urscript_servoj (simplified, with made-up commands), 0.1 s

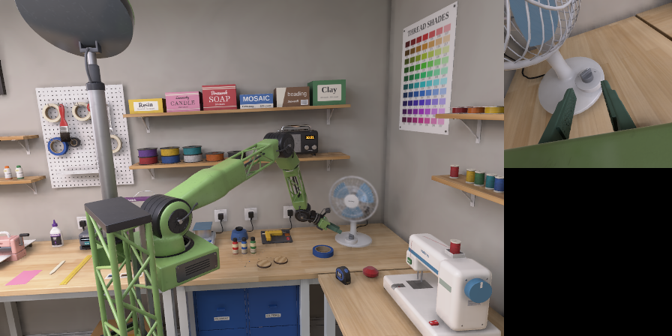R joints -11 72 85 67 -48 -25, 1094 37 89, 65 -57 -50, -65 -76 0, 44. Torso joints 926. Base. Camera -324 -961 782, 61 77 -18, 78 -63 -4
servoj([-0.1963, 1.2557, 1.4843, 1.1666, -0.8406, -0.4321])
rq_move(148)
set_torso([0.926])
set_base([0.000, 0.000, 0.0000])

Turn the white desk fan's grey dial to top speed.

servoj([-0.2114, 1.1880, 1.6221, 1.0631, -0.8105, -0.3493])
set_base([0.000, 0.000, 0.0002])
